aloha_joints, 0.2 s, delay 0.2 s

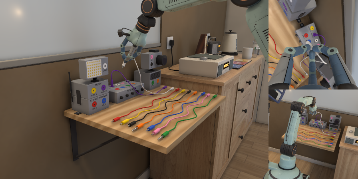R joints 2 10 78 3 46 47, 652 -12 206, 54 1 -84, 54 -78 33, 7, tips 0 -17 146, 8 2 143, -9 1 143. Torso joints 21. Base. Camera 17 776 348, 58 -77 -28, -80 -60 0
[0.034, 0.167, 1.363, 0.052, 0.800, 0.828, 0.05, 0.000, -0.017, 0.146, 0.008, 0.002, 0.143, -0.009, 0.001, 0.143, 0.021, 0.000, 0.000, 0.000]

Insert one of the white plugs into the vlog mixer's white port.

[0.068, 0.273, 1.303, -0.280, 0.637, 0.688, 0.00, 0.000, -0.017, 0.146, -0.001, 0.000, 0.138, 0.001, 0.000, 0.138, 0.021, 0.000, 0.000, 0.000]
